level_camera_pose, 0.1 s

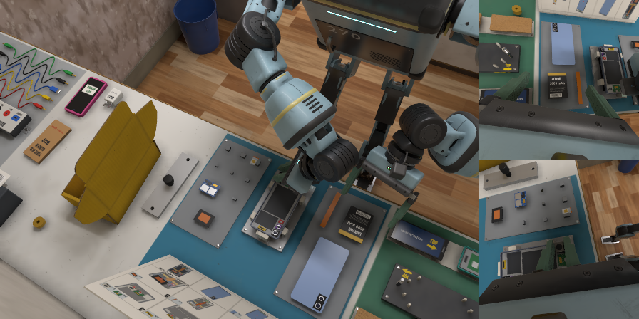R 2 922 469, -54 79 29, 47 0 88, 19. L 190 876 357, -44 77 -47, -73 0 68, 110. Base. Camera 1836, -10 87 49, 99 11 0
R500730367446579529547500588019 L548719339456577453427500568110 B500500500

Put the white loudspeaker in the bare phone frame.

R501732367447579530549500587018 L547719339
